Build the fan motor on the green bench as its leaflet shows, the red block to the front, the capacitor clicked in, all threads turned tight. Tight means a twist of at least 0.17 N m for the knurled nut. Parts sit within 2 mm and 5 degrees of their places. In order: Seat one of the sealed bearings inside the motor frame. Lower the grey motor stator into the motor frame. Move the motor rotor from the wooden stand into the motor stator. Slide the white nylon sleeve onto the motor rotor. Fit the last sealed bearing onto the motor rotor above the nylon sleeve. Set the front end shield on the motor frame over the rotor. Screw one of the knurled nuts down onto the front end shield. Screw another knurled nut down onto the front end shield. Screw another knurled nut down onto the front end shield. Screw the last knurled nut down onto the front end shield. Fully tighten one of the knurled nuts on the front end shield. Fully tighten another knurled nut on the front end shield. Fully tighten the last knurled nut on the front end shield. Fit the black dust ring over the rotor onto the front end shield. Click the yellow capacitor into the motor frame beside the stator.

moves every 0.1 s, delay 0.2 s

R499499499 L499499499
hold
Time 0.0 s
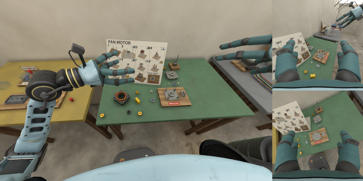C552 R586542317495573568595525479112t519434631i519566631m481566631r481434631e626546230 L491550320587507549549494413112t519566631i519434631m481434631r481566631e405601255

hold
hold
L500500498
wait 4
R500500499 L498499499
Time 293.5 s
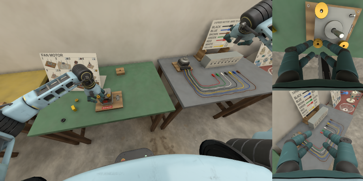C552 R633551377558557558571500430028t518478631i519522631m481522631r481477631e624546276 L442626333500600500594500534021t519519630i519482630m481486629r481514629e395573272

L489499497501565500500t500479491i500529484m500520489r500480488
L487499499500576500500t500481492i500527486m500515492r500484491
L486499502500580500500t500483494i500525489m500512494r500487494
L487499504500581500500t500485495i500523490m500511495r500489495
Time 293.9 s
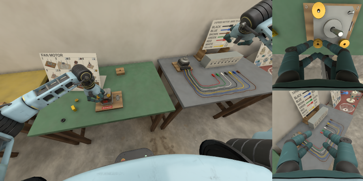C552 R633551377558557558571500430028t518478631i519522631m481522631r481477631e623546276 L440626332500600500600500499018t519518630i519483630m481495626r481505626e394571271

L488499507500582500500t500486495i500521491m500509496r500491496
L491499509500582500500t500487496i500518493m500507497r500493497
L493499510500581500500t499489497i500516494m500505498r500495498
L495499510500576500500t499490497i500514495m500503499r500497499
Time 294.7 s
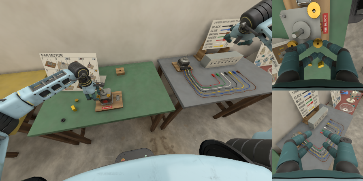C552 R633551377558557558571500430028t518478631i519522631m481522631r481477631e623546276 L436626337500600500498500400020t519518631i519483631m481493627r481506628e394567273

L501500488501435500500t500503500r500503500
L504500487500425499500
L507500488500420499500t500501500m500494501r500507501
L509500490500419500500i500499500m500491502r500510502
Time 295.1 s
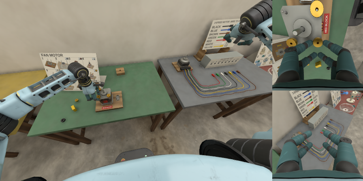C552 R633551377558557558571500430028t518478631i519522631m481522631r481477631e624546276 L436626336500600500524500403025t519521631i519480631m481491628r481508628e394568272

L510500492500418500500i500499500m500490502r500510502
L511499495500418500500m500492502r500508502
L512499497500419500500t500496500i500504500m500499502r500501502
L511499499500424500500
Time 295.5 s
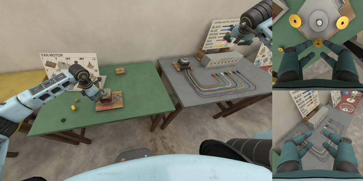C552 R633551377558557558571500430028t518478631i519522631m481522631r481477631e624546276 L438626333500600500589500455027t519522631i519479631m481484629r481516629e393570271

L510500501500436500500t500498500i500501500m500500501r500500501
L504500500500471500500t500494498i500511496m500509497r500490497
L497500498500510500500t500486494i500522490m500521490r500479490
L492500497500544500500t500481492i500529485m500527486r500472486
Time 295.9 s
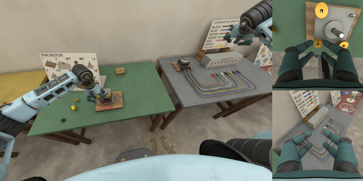C552 R633551377558557558571500430028t518478631i519522631m481522631r481477631e623546276 L442626333500600500594500534023t519520631i519481631m481482631r481518631e395573272

L488499497500565500500t500483492i500527486m500520489r500480489
L487499499500576500500t500482493i500527487m500513493r500486493
L486499502500580499500t499483494i500525489m500512495r500488495
L487499504500581499500t499484494i500524489m500511495r500489495
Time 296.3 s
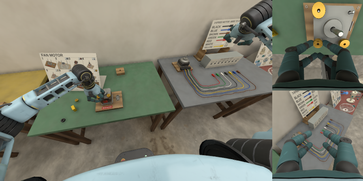C552 R633551377558557558571500430028t518478631i519522631m481522631r481477631e624546276 L441626333500600500600500509019t519518630i519483630m481494626r481505626e395572271

L488499507501582500500t499485495i500524490r500490495
L491499509501582500500t500486495i500521491m500508496r500492496
L493499510501581500500t500488496i500519492m500506497r500494497
L495499510500576500500t500489496i500516493m500504498r500496498
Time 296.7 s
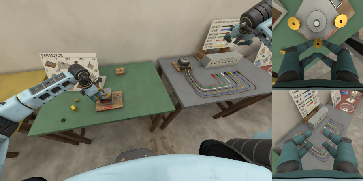C552 R633551377558557558571500430028t518478631i519522631m481522631r481477631e624546276 L437626334500600500564500423019t518518630i519484630m481494627r481505627e393569271

L497499508500563500500t500492498i500512496m500503499r500498499
L498499503500528500500t500497500i500504499m500501500r500499500
L498499497500490500500t500501500i500499500m500499500r500501500
L499499491500456500500t500503500i500497500m500497500r500503500
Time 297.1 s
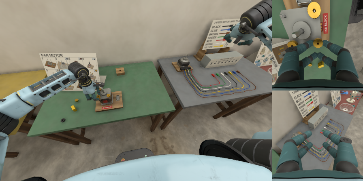C552 R633551377558557558571500430028t518478631i519522631m481522631r481477631e623546276 L436626338500600500492500400020t519519630i519483631m481493627r481506627e394567273

L501500488500438500500t500503500
L502500489500441500500t500502500
L503500492500452500500t500500499
L503499494500463500500t500499500i500499500m500496501r500504501
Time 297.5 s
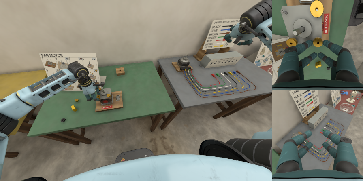C552 R633551377558557558571500430028t518478631i519522631m481522631r481477631e624546276 L436626336500600500523500403025t519521631i519480631m481491627r481508627e394568272

L503499495500469500500m500492502r500509502
L502500495500472500500t500500501i500499500m500490503r500510503
L503500495500470500500i500499500m500491503r500509503
L505500495500457500500t500501500i500499500r500506502
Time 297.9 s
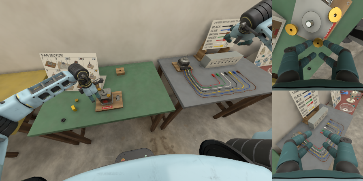C552 R633551377558557558571500430028t518478631i519522631m481522631r481477631e624546276 L437626334500600500565500424026t519521631i519479631m481488628r481512628e393569271

L508499495500441500500
L511499496500428500500
L512500497500423500500m500499500
L510500499501430500500m500499500r500501500
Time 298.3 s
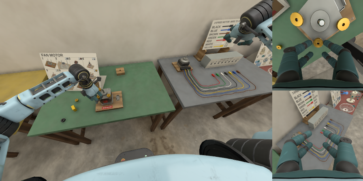C552 R633551377558557558571500430028t518478631i519522631m481522631r481477631e624546276 L438626333500600500591500458027t519522631i519478631m481480631r481520631e394570271

L509500500501441500500
L505500500500461500500
L502499500500478500500
Lr500501500
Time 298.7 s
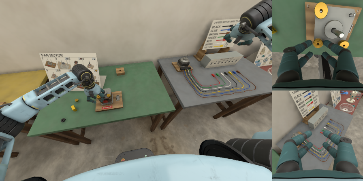C552 R633551377558557558571500430028t518478631i519522631m481522631r481477631e624546276 L442626333500600500595500532028t519522631i519478631m481479631r481521631e395573271

Lm500499500
hold
hold
L500500499500501500500t500496500i500505500m500504500r500496500
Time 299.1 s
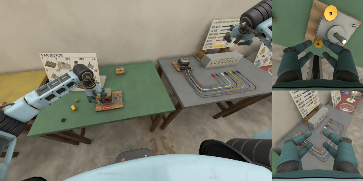C552 R633551377558557558571500430028t518478631i519522631m481522631r481477631e624546276 L442626333500600500587500550028t519522631i519478631m481478631r481522631e396573272

L499500499500504500500
L497500498500517500500t500496500i500504500r500496500
L494500497500532500500t500497499i500505498m500504499r500496499
L491500497500551500500t500488495i500519492m500517493r500483493
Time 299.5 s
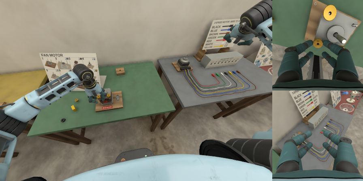C552 R633551377558557558571500430028t518478631i519522631m481522631r481477631e624546276 L443626333500600500588500547023t519520631i519481631m481481631r481519631e396573272

L488500498500566500500t500480491i500531484m500529485r500471485
L487499499500575499500t500479490i500531483m500527485r500473485
L487499502500580499500t499479491i500530484m500517491r500483491
L488499505500581500500t499482493i500527487m500513494r500487494
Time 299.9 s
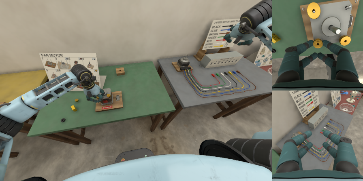C552 R633551377558557558571500430028t518478631i519522631m481522631r481477631e624546276 L440626333500600500600500495018t519518630i519484630m481495626r481506626e395572271

L489499507501582500500t499484494i500525488m500510495r500489495
L491499509501582500500t500485495i500523490m500509496r500491496
L493499510500581500500t500486496i500521492m500507497r500493497
L496499510500574500500t500487496i500518493m500505498r500495498
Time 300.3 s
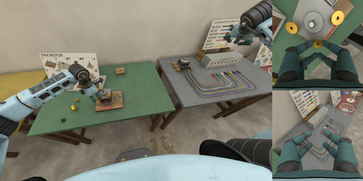C552 R633551377558557558571500430028t518478631i519522631m481522631r481477631e624546276 L437626335500600500552500415019t519518630i519483630m481495626r481506626e393568271

L497499508500560500500t500491497i500514495m500503498r500497498
L498499503500525500500t500497499i500505498m500501499r500499499
L498499497500488500500t500501500i500499500m500499500r500501500
L499499491500455500500t500503500i500497500m500497500r500503500
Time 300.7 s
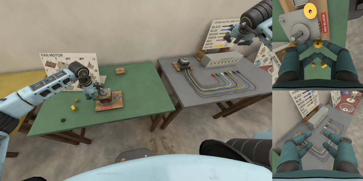C552 R633551377558557558571500430028t518478631i519522631m481522631r481477631e623546276 L436626338500600500491500400019t519518631i519483631m481494627r481506627e394567273

L500500488501437500500t500503499
L502500489501440500500
L503500491500452500500t500501500m500494501r500506501
L503500494500463499500t500500501i500499500m500491503r500509503
